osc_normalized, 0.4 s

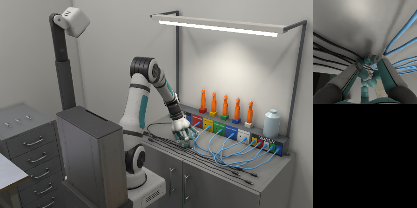R 523 90 13, 1 -42 -91, 1 -91 42, 39, tips 0 28 100, 8 0 143, 16 22 108, -16 22 108, -8 -1 143. Base. Camera -586 -856 875, 63 67 -39, 72 -70 -3

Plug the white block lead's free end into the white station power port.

[0.000, 0.000, 0.000, 0.000, 0.000, 0.000, 0.51, 0.000, 0.000, 0.000, 0.010, -0.012, 0.013, 0.000, 0.000, 0.000, 0.000, 0.000, 0.000, -0.009, -0.008, 0.009, 0.000, 0.000, 0.000]
